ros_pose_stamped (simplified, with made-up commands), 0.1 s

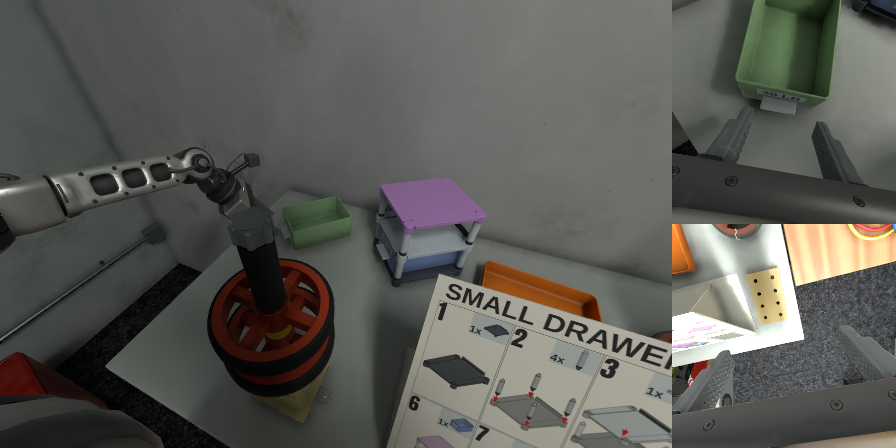R 300 -500 319, 0 0 -100, 0 -100 0, 110. L 511 382 74, 41 -41 -82, -71 -71 0, 62. Base. Head 24 40. Camera 118 35 486, 70 31 -64, 41 -91 0
right_pose: {position: {x: 0.2999, y: -0.5004, z: 0.3190}, orientation: {x: -1.000, y: 0.000, z: 0.000, w: 0.000}}
right_gripper: {position: 0.1100}
left_pose: {position: {x: 0.5110, y: 0.3821, z: 0.0740}, orientation: {x: 0.881, y: -0.364, z: 0.279, w: 0.117}}
left_gripper: {position: 0.0624}
base: {forward: 0.0000, left: 0.0000, turn_left: 0.000}
head: {pan: 0.418, tilt: 0.698}

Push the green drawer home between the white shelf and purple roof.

right_pose: {position: {x: 0.2996, y: -0.5006, z: 0.3189}, orientation: {x: -1.000, y: 0.000, z: 0.000, w: 0.000}}
left_pose: {position: {x: 0.5144, y: 0.3889, z: 0.0640}, orientation: {x: 0.883, y: -0.360, z: 0.279, w: 0.112}}
base: {forward: -0.0001, left: 0.0000, turn_left: 0.000}
